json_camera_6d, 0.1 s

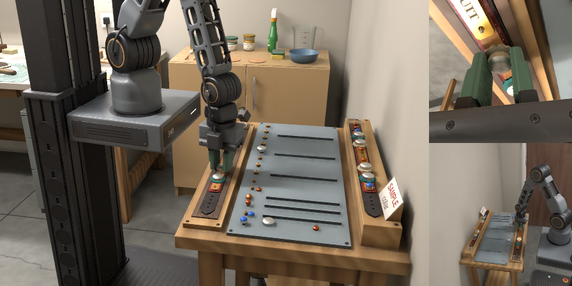R 17 50 1106, 1 91 41, 90 17 -39, 23. Base. Camera 528, -1 -91 -41
{"arm": {"position": [0.017, 0.050, 1.106], "rotation": [0.427, -0.371, 0.825, 0.904, 0.166, -0.394], "gripper": 0.023}, "base": [0.000, 0.000, 0.000]}

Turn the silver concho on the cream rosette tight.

{"arm": {"position": [0.017, 0.050, 1.108], "rotation": [0.803, -0.248, 0.542, 0.596, 0.321, -0.736], "gripper": 0.014}, "base": [0.000, 0.000, 0.001]}
